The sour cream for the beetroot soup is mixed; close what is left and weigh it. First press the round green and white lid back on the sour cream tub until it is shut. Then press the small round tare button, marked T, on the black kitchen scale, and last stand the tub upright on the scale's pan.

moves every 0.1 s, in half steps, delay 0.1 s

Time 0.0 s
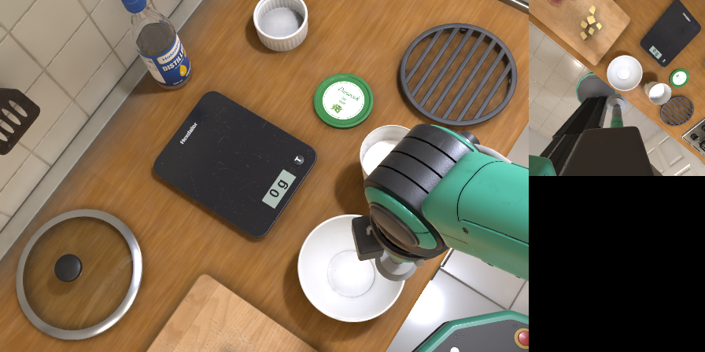C571 R516672283501600500483500599040e560553240

hold
R498504510500504500500
R498512526501510502500
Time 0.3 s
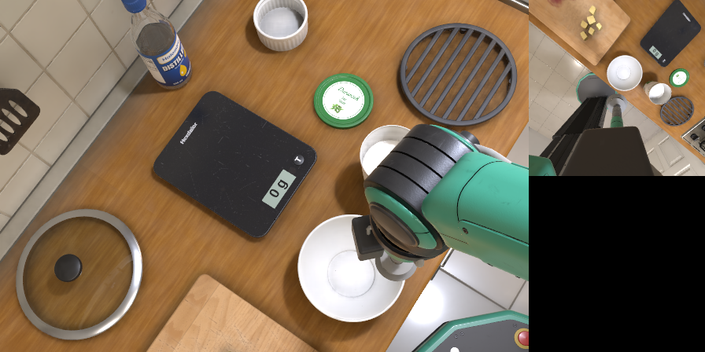C571 R515672284501600500484500599040e559553241

R495524547501520502500
R493534564501528502500
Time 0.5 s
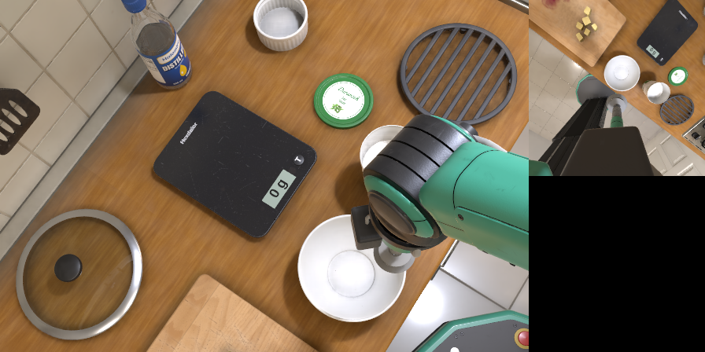C571 R515673286500600500488500599040e559554242

R490542577502532504500
R488544582502534504500
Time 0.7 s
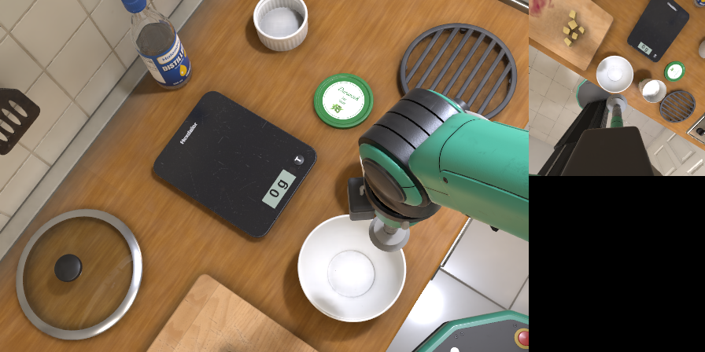C571 R514678296499600500502500600040e554558250

R489544584502536504500
R491544583504536503500
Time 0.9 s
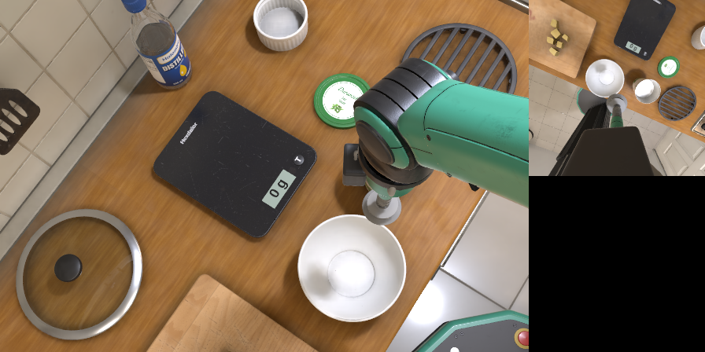C571 R513683305498600500515500599040e551563257

R491544583505536504500
R491544583505536504500
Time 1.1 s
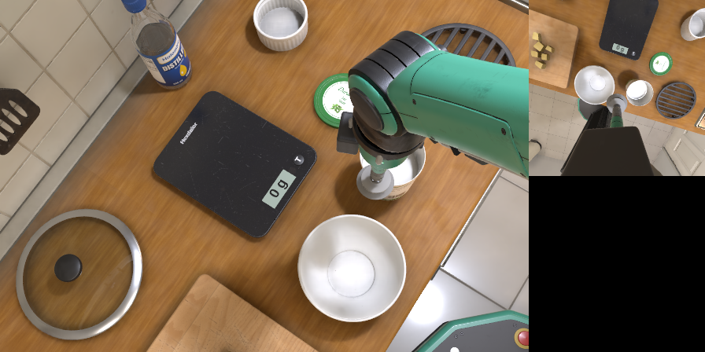C571 R512688314498600501528499596040e549568263

R491542583505536504500
R490542582505536504500
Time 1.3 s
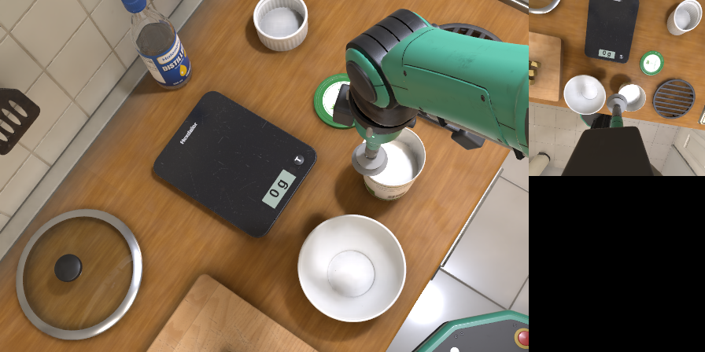C571 R511693323497600503540499592040e547574269

R489544584505536504500
R488544582502536504500
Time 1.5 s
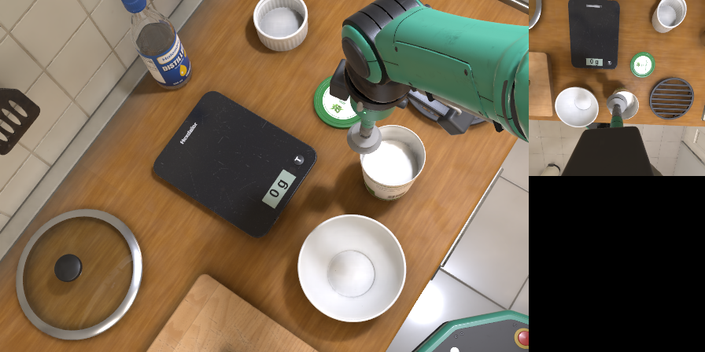C571 R510698331496600504552499585040e546580275

R490544582502536504500
R490544582505536504500
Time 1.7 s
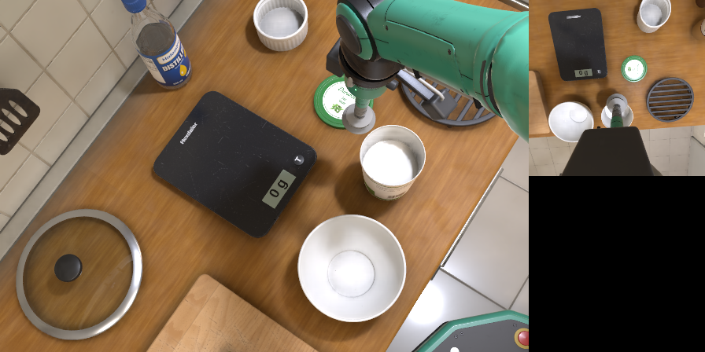C571 R509701338496600504560499580040e545585278

R492550576505536504500
R491558570505536504500
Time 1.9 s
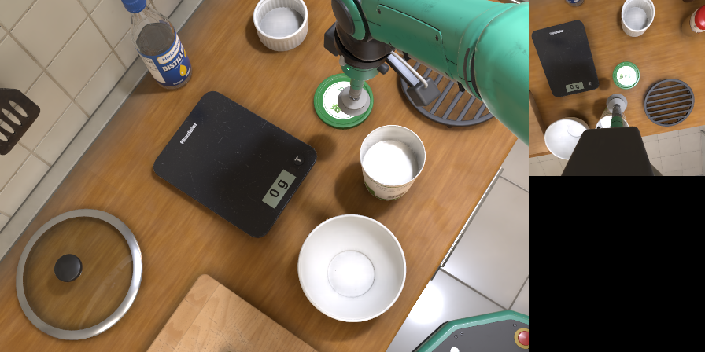C571 R508708349495600506573499569040e544598285

R492568558505534504500
R493580544505536504500
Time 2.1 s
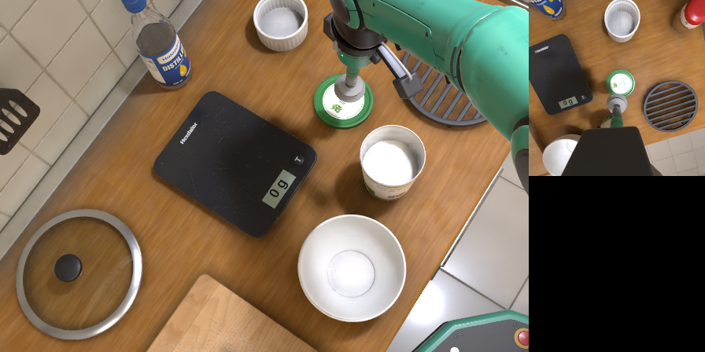C571 R507713354495600507579500561040e543603287

R496576527505528504500
R497564513504514503500
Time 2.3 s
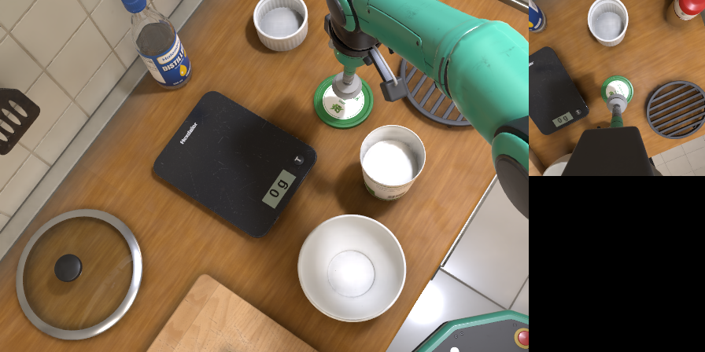C571 R506724359495599509587500549040e543617290

R498540505503506501500
R500522500
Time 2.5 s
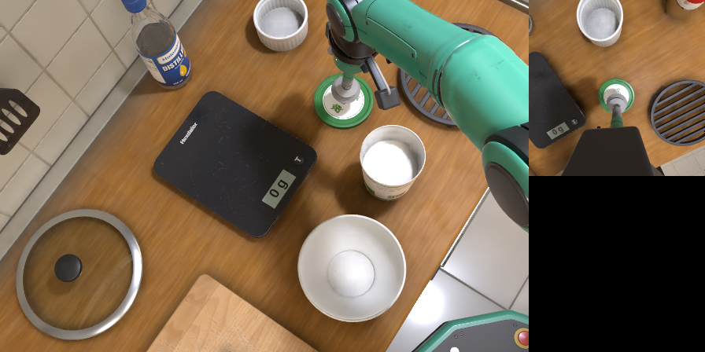C571 R506729360495599509588500547040e542623291

hold
hold
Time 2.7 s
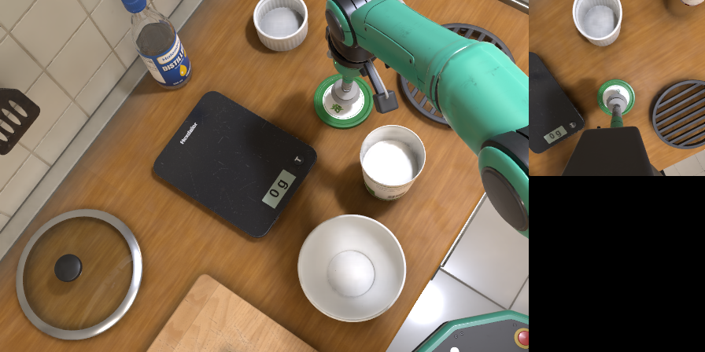C571 R506730360495599510588500547040e542623291

R499498498
hold
hold
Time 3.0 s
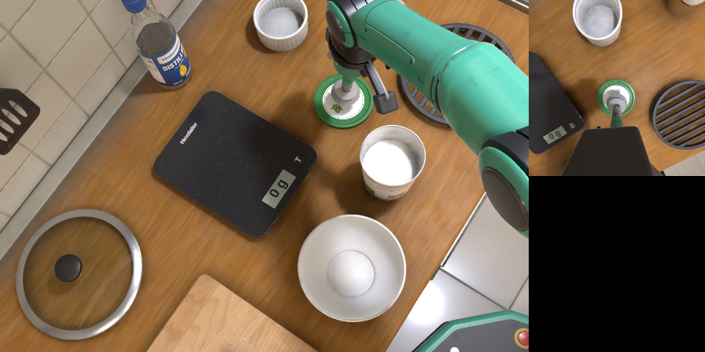C571 R506730360495599510588500547040e542623291

R499508498
R496522497
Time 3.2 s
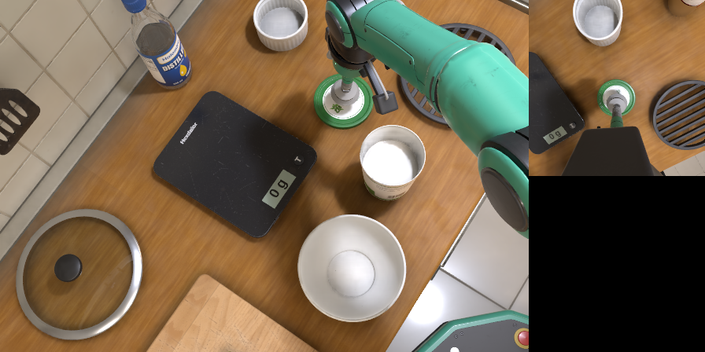C571 R506730360495599510588500547040e542624291

R496532497
R498528501
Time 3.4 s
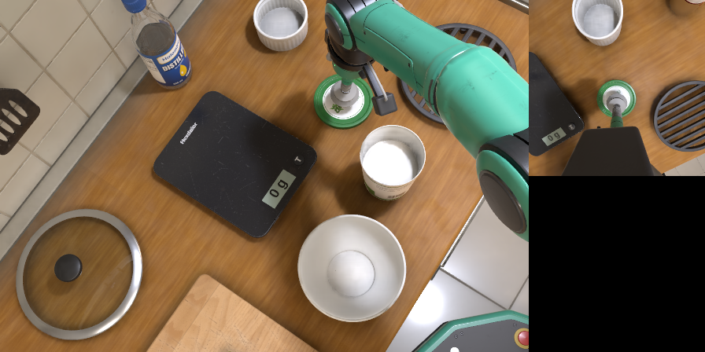C571 R505733360495599510588500547040e542628291

R500522500
R500518500
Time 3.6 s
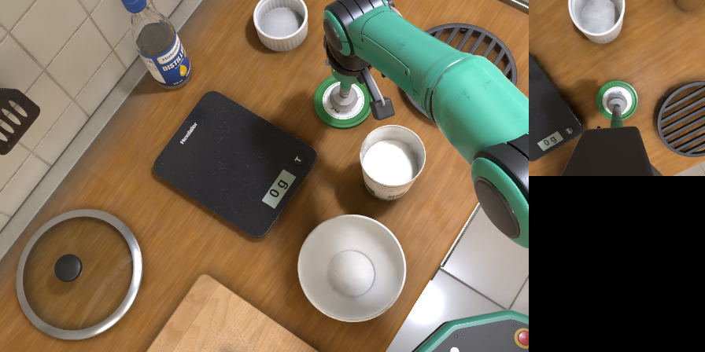C571 R505736360495599510588500547040e542631291

R500512500
hold
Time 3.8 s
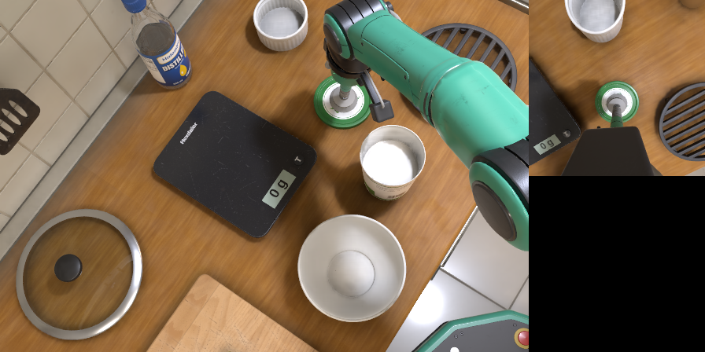C571 R505738360495599510588500547040e542633291

R501502497
R501500497500498500460
